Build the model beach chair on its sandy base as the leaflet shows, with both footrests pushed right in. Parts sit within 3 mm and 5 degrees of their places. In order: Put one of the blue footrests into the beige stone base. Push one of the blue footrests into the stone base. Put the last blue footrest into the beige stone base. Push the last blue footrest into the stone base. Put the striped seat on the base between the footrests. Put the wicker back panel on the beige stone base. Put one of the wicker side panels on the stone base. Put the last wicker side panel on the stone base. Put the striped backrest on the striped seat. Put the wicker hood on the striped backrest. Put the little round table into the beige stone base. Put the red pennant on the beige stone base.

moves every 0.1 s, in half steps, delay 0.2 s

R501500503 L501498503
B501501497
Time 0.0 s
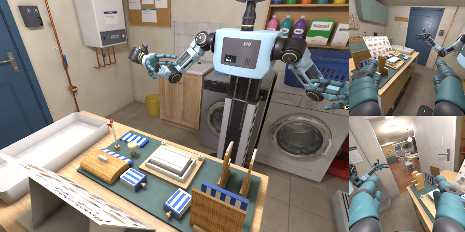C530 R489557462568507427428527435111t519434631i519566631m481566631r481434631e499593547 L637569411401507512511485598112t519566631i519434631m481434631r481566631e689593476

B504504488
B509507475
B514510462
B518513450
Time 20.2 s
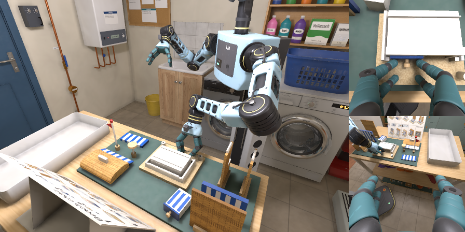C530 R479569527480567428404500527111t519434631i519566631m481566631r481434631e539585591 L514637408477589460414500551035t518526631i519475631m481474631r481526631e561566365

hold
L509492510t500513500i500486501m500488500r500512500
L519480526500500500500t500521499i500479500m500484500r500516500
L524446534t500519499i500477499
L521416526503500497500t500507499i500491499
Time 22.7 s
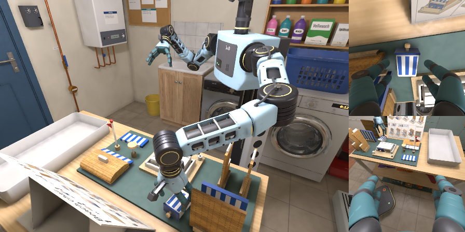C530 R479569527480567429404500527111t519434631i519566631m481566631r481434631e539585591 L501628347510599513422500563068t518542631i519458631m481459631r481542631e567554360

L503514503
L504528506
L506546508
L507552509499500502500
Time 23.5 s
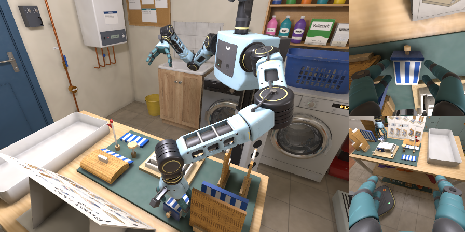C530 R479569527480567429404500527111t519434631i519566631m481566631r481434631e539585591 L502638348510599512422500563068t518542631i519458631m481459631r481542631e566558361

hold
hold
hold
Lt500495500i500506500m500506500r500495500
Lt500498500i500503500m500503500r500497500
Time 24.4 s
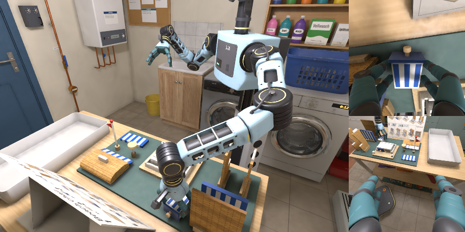C530 R479569527480567429404500527111t519434631i519566631m481566631r481434631e539585591 L502639348509599512422500563054t518536631i519465631m481465631r481536631e566558361

Lt500484497i500526494m500527494r500473494
Lt500475493i500538487m500539486r500461487
Lt500477494i500535488m500536488r500464488
Lt500480495i500532490m500533489r500467490
Lt500482496i500530491m500530491r500470491
Lt500483496i500528492m500528492r500472492
Lt500484497i500527493m500527493r500473493
Lt500485497i500526493m500526493r500474493
Li500525493r500475493
L502488501i500525494m500525494r500475494
L502466501
L502444507500508500500
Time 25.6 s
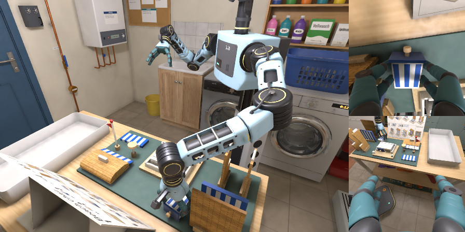C530 R479569527480567429404500527111t519434631i519566631m481566631r481434631e539585591 L502639348509599512422500563052t518534631i519466631m481466631r481534631e566558361

L504430520500520500500
L503432533500534500500
L504442544501544498500
L503450547501548498500
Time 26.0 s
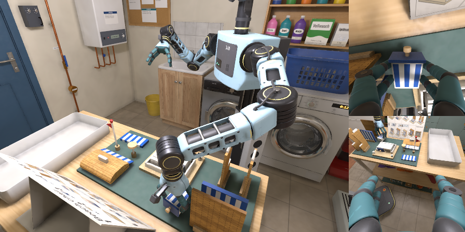C530 R479569527480567429404500527111t519434631i519566631m481566631r481434631e539585591 L502631350510599511426500567052t518534631i519466631m481466631r481534631e569555360

L504456550501550498500
L504458550502550501500
L504460548502550501500
L504462548500550500500
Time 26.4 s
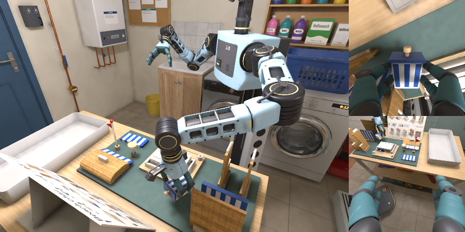C530 R479569527480567429404500527111t519434631i519566631m481566631r481434631e539585591 L503623357513599508446500584052t518534631i519466631m481466631r481534631e571553359

L504464548501552498500
L504468550501552498500
L504474550501552498500
L504480550500550500500
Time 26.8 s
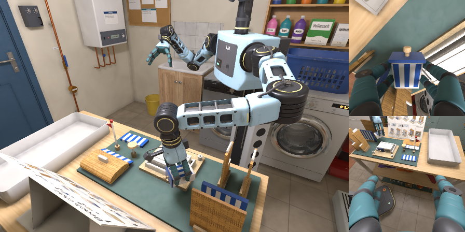C530 R479569527480567429404500527111t519434631i519566631m481566631r481434631e539585591 L503617365515599504471500596052t518534631i519466631m481466631r481534631e571551359

L504486548500550500500
L504490548502550501500
L504494548503550499500e489496502
L504498548501550498500e489496502
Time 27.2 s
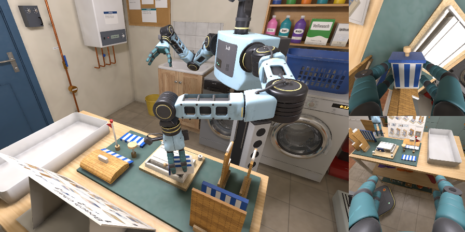C530 R479569527480567429404500527111t519434631i519566631m481566631r481434631e539585591 L503614372515599500499500600051t518534631i519466631m481466631r481534631e570551359

L504498550501550498500e482496504
L504498550500550500500
L504498550500550500500
L504498548500550500500
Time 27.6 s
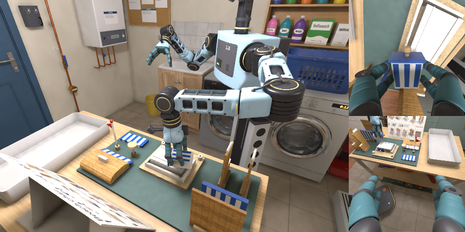C530 R479569527480567429404500527111t519434631i519566631m481566631r481434631e539586591 L504614380515599496527500596052t518534631i519466631m481466631r481534631e568551360

L504500548500550500500
L506500549502550501500
L506500549502550501500
L507498547500550500500
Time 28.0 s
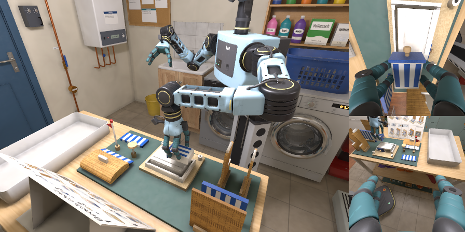C530 R479569527480567429404500527111t519434631i519566631m481566631r481434631e539586591 L504614387513599491553500585051t518534631i519466631m481466631r481534631e566551360

L504498548501552498500
L504498548501552498500
L504498548501550498500
L506500549502550501500
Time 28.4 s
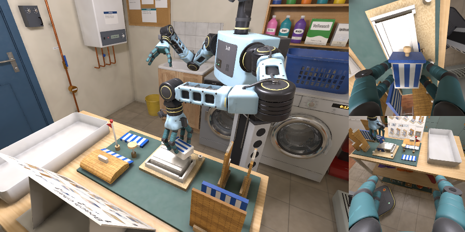C530 R479569527480567429404500527111t519434631i519566631m481566631r481434631e539586591 L505614395511599488574500567051t518534631i519466631m481466631r481534631e563552361

L506500549502550501500
L505500546502550501500
L504502548500550500500
L504504548500550500500
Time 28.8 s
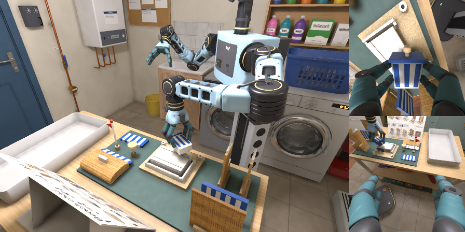C530 R479569527480567429404500527111t519434631i519566631m481566631r481434631e539586591 L505614403507599486590500543051t518534631i519466631m481466631r481534631e560552362

L504508548500550500500
L505510546500550500500
L507514547500550500500
L507514547502550501500
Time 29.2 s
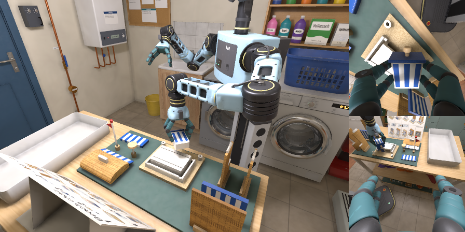C530 R479569527480567429404500527111t519434631i519566631m481566631r481434631e539586591 L505615410503599485599499517051t518534631i519466631m481466631r481534631e556553364

L507516547502550501500
L504516548502552501500e473502516
L504518548500552500500
L505518546500552500500
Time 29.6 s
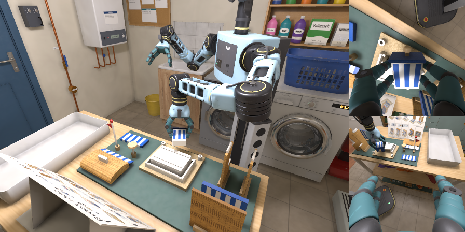C530 R479569527480567429404500527111t519434631i519566631m481566631r481434631e539586591 L506618418499599485599500489051t518534631i519466631m481466631r481534631e553555366

L506522544500550500500
L500534532502544501500
L492558510502534501500
L486568491502522501500
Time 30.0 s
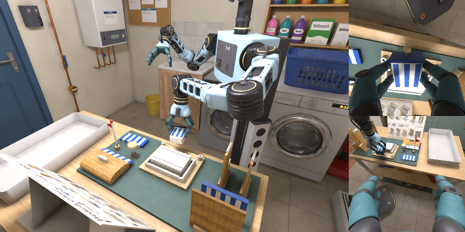C530 R479569527480567429404500527111t519434631i519566631m481566631r481434631e539585591 L506621425495599485592499461051t518534631i519466631m481466631r481534631e549556369

L486564478
L490546480
hold
hold
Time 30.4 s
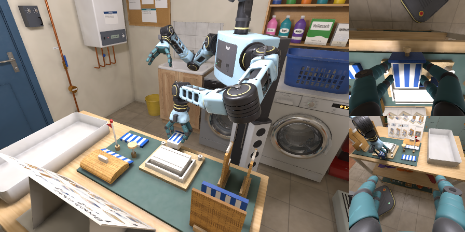C530 R479569527480567428404500527111t519434631i519566631m481566631r481434631e539585591 L504631425493599487587499450051t518534631i519466631m481466631r481534631e549559370

hold
hold
L502500501499500502500
hold
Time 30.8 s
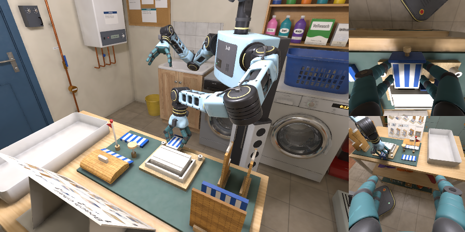C530 R479569527480567428404500527111t519434631i519566631m481566631r481434631e539586591 L503633423493599487587500450051t518534631i519466631m481466631r481534631e549560370

hold
L503498499
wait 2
Lt500486498m500525493
hold
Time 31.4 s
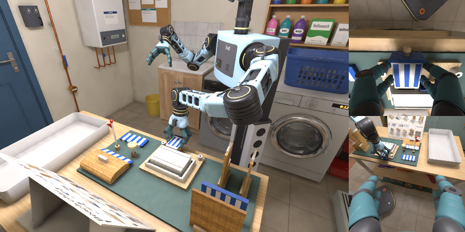C530 R479569527480567428404500527111t519434631i519566631m481566631r481434631e539586591 L503633423492599487587500450052t518534631i519466631m481466631r481534631e549560370

hold
L496506492498500499500
L491512482
L486512474
L485508469
L486502472
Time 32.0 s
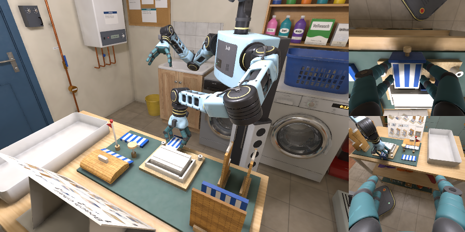C530 R479569527480567428404500527111t519434631i519566631m481566631r481434631e539586591 L502634422493599486586499450052t518534631i519466631m481466631r481534631e550560370

L490500475
L493498485
hold
hold
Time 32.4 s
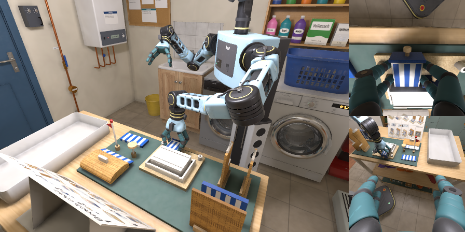C530 R479569527480567428404500527111t519434631i519566631m481566631r481434631e539586591 L500635418493599486587499450052t518534631i519466631m481466631r481534631e551559369

hold
Lt500489499i500520496m500520496r500480496
Lt500496500i500507499m500507499r500493499
Lt500501500i500499500m500499500r500501500
Lt500503500i500497500m500497500r500503500
Lt500505500i500495500m500495500r500505500
Lt500507500i500492500m500492500r500507500
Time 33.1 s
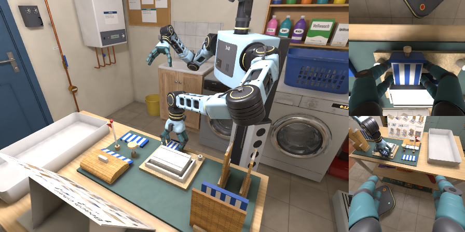C530 R479569527480567428404500527111t519434631i519566631m481566631r481434631e539586591 L499635417493599486587499450055t518536631i519465631m481465631r481536631e551559369

Lt500505500i500494500m500494500r500505500
L503500499t500502500m500497500
Li500499500
hold
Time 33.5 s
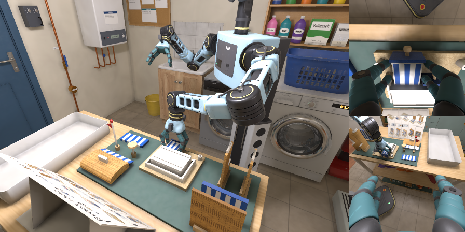C530 R479569527480567428404500527111t519434631i519566631m481566631r481434631e539586591 L499635417493599486587499450068t518543631i519458631m481458631r481542631e551559369

L502498501
L504492501
L506484508
L517478525
L530480547
L542488568
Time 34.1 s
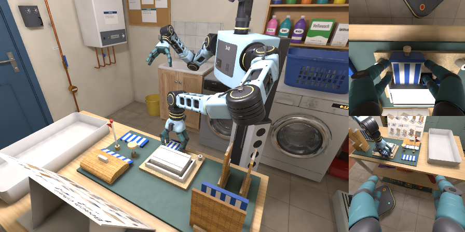C530 R479569527480567428404500527111t519434631i519566631m481566631r481434631e539586591 L500634418493599486587499450068t518542631i519458631m481458631r481542631e551559369

L548498576
L542512568
L532522549
L520520528502500501500
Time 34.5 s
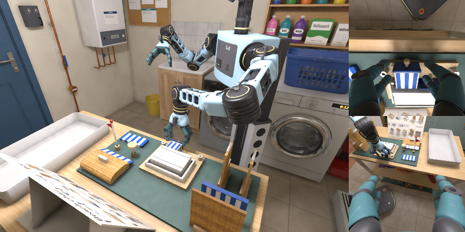C530 R479569527480567428404500527111t519434631i519566631m481566631r481434631e539585591 L506632428492599486587499450068t518542631i519458631m481458631r481542631e547561372

hold
L505504504
hold
hold
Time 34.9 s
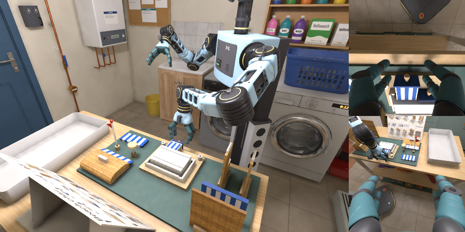C530 R479569527480567428404500527111t519434631i519566631m481566631r481434631e539585591 L509635433492599486586500450068t518542631i519458631m481458631r481542631e545563373

hold
Lt500488500i500512500m500511500r500489500
hold
Lt500488500i500512500m500511500r500489500
Lt500498499i500503499m500504499r500496499
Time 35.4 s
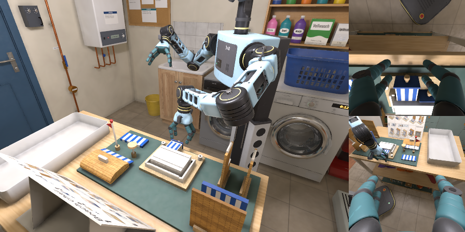C530 R479569527480567428404500527111t519434631i519566631m481566631r481434631e539586591 L509635433492599486586500450052t518534631i519465631m481465632r481535631e545563373

Lt500490498i500515497m500516497r500484497
Lt500497499i500504499m500504499r500496499
Lt500489498i500516496m500516496r500484496
Lt500501501i500498501m500498501r500502501
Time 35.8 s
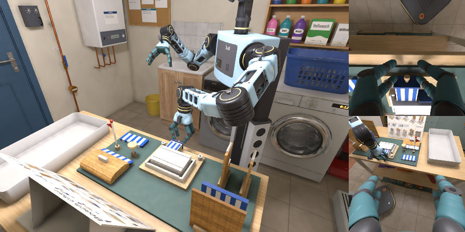C530 R479569527480567428404500527111t519434631i519566631m481566631r481434631e539586591 L509635433492599486586500450032t518525630i519476630m481476630r481524630e545563373

hold
Li500493502m500493502
L500500494
L494500485
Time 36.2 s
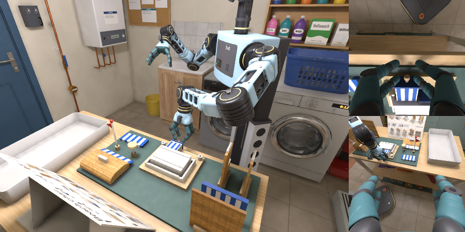C530 R479569527480567428404500527111t519434631i519566631m481566631r481434631e539586591 L509635433492599486586500450033t518525631i519476630m481476631r481525631e545563373

L485500469
L477500456
L470500445
L467500438
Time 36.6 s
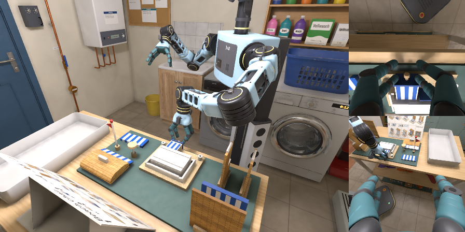C530 R479569527480567428404500527111t519434631i519566631m481566631r481434631e539586591 L507635429492599486586500450035t518526631i519474631m481474631r481526631e547562372

L466498439
L470498445
L477498456
L485498469
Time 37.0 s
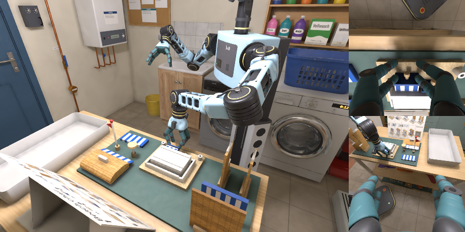C530 R479569527480567428404500527111t519434631i519566631m481566631r481434631e539586591 L501635420492599487586500450035t518526631i519474631m481474631r481526631e550560369

L491498482
L497500490
hold
L499500496
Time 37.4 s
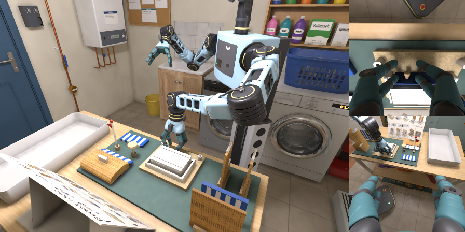C530 R479569527480567428404500527111t519434631i519566631m481566631r481434631e539586591 L499635416492599487586500450035t518526631i519474631m481474631r481526631e551559368

hold
hold
L509492511
L517480525
L524448536
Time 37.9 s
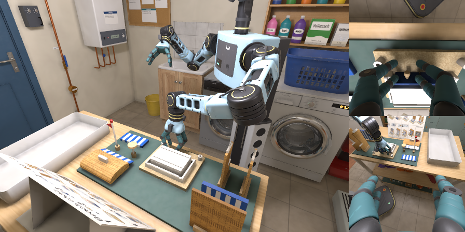C530 R479569527480567428404500527111t519434631i519566631m481566631r481434631e539585591 L499635417492599486586500450035t518526631i519474631m481474631r481526631e551559368

L524416536502498501500
L520394522508490501500
L515390505517480500500
L510398491525472500500
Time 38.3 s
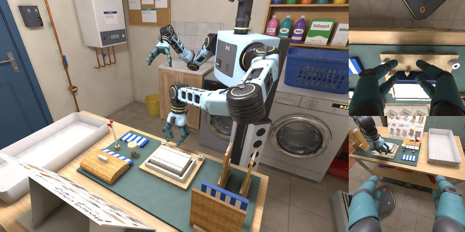C530 R479569527480567428404500527111t519434631i519566631m481566631r481434631e539586591 L502624422491599487587501451035t518526631i519474631m481474631r481526631e551556368

L507408481532468500500
L505416479533466503500
L506420477533464503500
L505422479533464503500
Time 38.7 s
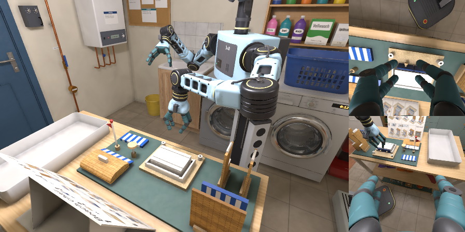C530 R479569527480567428404500527111t519434631i519566631m481566631r481434631e539586591 L503609420492600501594508466035t518526631i519474631m481474631r481526631e559551363

L505422479535464502500
L505420479535464502500
L506420477535464504500
L506422477533464503500
